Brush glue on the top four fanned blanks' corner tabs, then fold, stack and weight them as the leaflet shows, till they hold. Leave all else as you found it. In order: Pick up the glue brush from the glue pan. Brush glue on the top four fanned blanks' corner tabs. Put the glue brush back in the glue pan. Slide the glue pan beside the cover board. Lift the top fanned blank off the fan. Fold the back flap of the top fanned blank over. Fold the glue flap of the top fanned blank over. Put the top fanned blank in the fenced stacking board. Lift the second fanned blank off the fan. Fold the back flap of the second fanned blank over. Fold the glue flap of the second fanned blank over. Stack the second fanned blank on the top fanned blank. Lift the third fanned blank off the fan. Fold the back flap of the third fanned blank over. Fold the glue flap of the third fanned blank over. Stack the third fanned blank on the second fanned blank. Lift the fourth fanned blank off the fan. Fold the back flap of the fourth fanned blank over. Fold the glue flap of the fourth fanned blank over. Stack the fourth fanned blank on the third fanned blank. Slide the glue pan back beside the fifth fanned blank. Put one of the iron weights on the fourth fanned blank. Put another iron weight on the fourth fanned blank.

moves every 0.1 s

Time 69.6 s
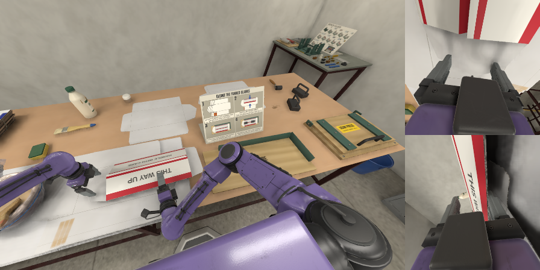C550 R446659320460520589505598480054e524605317 L364665314500600500525500403094e365573239 E483550

R501500499497499499460 L461481490
R500501500495499499460 L453488488
R500502500495500499485 L450491488
R500502500495500499494 L450491488e498504491
R501502499495500499500 L451490487
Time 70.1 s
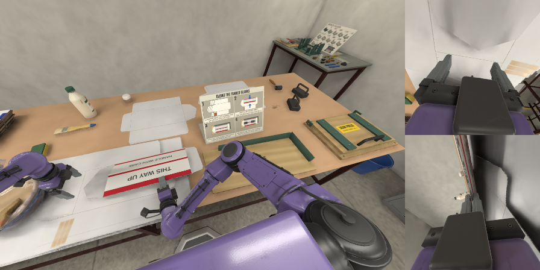C550 R446659320460526588507596474007e526606318 L345659309500600500525500403094e364573234 E483550

R501501499496500499500 L451490487
R500500500497500499497 L450490487
L459492490
R500500501500500500504 L474495493
R501500500500500500495
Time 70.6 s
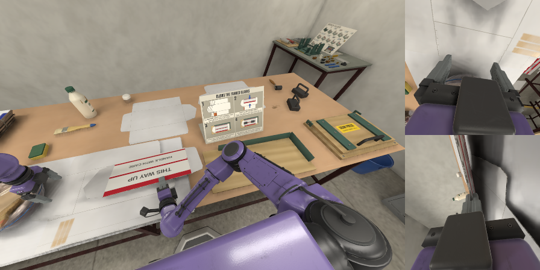C550 R446659319460529587508595471003e527606318 L329656305501600500525500403094e364574234 E483550

R501500500
R501499500
hold
R500499500
R500499500
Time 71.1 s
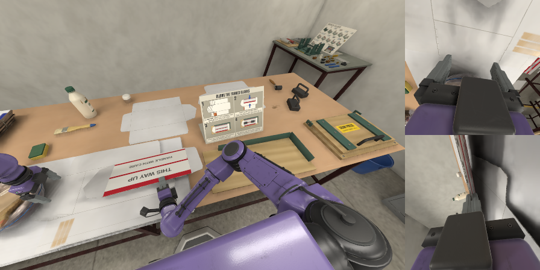C550 R446659319460529587508595471002e527605318 L328656305500600500525500403094e364573234 E483550

hold
hold
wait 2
R501499499
hold
hold
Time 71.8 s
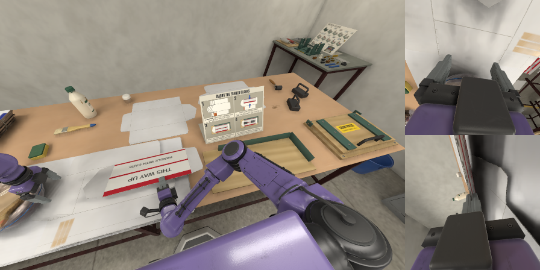C550 R447659319460530587508595471002e527605318 L328656305500600500525500403094e364573234 E483550

hold
R502492503506500502500
R506485505511500504500
R514480508514500504500
R524482510513500504500
R541487513510501502500
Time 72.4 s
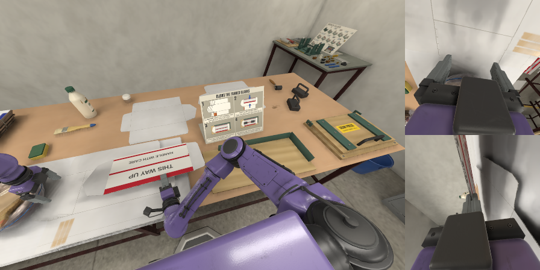C550 R450654321459517590505599483002e526601320 L328656305500600500525500403094e364573234 E483550

R558493517e528480517
R570497519503502501500e539480519
R576500520502502501500e545480518
R578500520502503501500e546480515
R578500520
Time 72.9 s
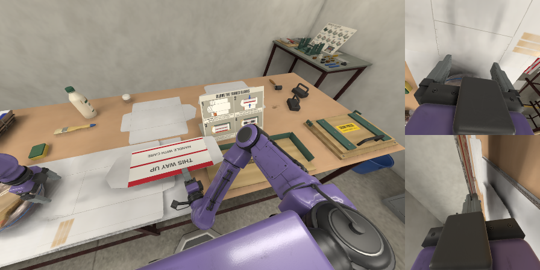C550 R477652328460511591503599489002e541592327 L328656305500600500525500403094e363574234 E483550

R578500519501503500500 L500500500
R578500518
R577500516501503500500
R577500513
R576500509
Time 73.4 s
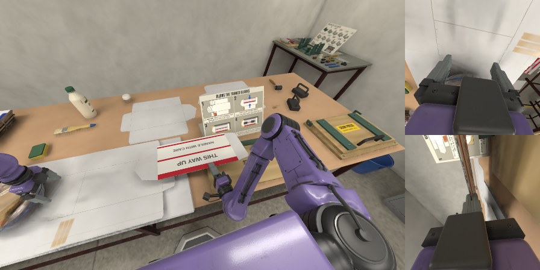C550 R508652335462510592503599490002e561582329 L328656305500600500525500403094e363574234 E483550

R575500505e557485489
R573500501e558487485
R573500497e553488483
R572500493501501501500e544489483
R571500491e537490484
